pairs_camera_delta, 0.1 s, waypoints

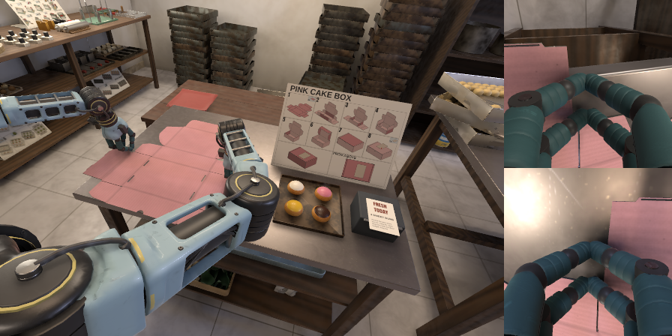R -53 22 853, 1 55 84, -29 80 -52, 0, tips 19 -2 130, 19 6 131, -19 5 130, -19 -5 130. L -476 -83 923, 0 54 84, 28 -81 52, 0, tips 19 3 130, 19 -6 131, -19 -5 130, -19 4 130. Base. Camera 1447, 8 -75 -66

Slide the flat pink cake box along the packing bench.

R: position x=-20 y=+19 z=-23 rotation rx=-0.2 ry=-0.4 rz=+0.3 thumb thumb_x=+0 thumb_y=+26 thumb_z=-18 index index_x=+0 index_y=-39 index_z=-32 middle middle_x=+0 middle_y=-37 middle_z=-31 ring ring_x=+0 ring_y=+37 ring_z=-31 | L: position x=-17 y=+23 z=-27 rotation rx=-0.6 ry=-0.1 rz=+0.0 thumb thumb_x=+0 thumb_y=-26 thumb_z=-19 index index_x=+0 index_y=+39 index_z=-33 middle middle_x=+0 middle_y=+37 middle_z=-31 ring ring_x=+0 ring_y=-37 ring_z=-32 | base forward=+0 left=+0 turn_left=+0.0
